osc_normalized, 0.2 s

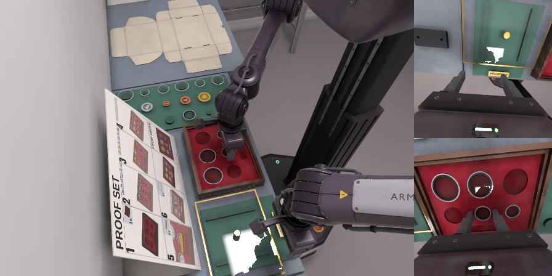R 316 -2 35, 0 0 -100, -15 -99 0, 44. L 314 308 99, 0 -1 -100, -15 -99 1, 81. Base. Camera 562 462 822, -21 -55 -81, -93 37 -1

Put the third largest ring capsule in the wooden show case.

[-0.001, -0.006, 0.096, 0.000, 0.000, 0.000, 0.20, 0.000, 0.000, 0.000, 0.000, 0.000, 0.000, -0.47, 0.000, 0.000, 0.000]
